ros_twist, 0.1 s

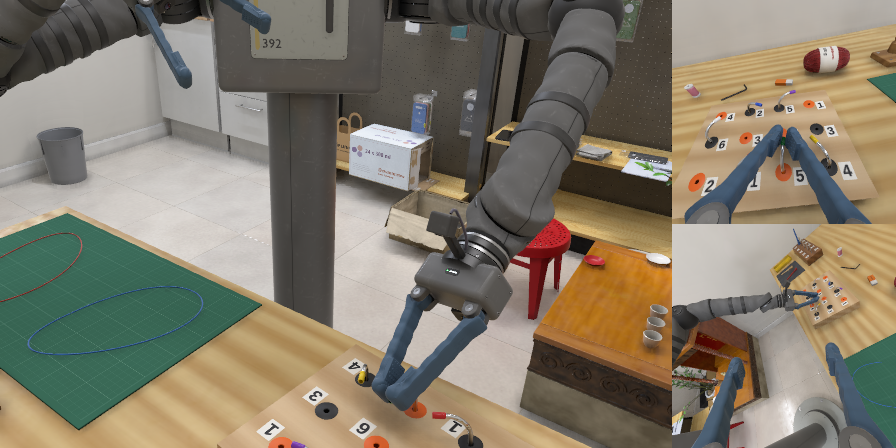R 417 -84 372, 39 70 -60, 60 -69 -41, 124. L 755 126 90, 61 -57 -54, -77 -59 -25, 5. Camera 1211 54 516, -89 2 -45, 1 100 2

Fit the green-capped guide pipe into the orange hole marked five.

right_twist: {linear: {x: 0.000, y: -0.001, z: 0.000}, angular: {x: 0.00, y: 0.00, z: 0.00}}
right_gripper: {position: 0.124}
left_twist: {linear: {x: -0.010, y: 0.012, z: -0.001}, angular: {x: 0.00, y: 0.00, z: 0.00}}
left_gripper: {position: 0.020}
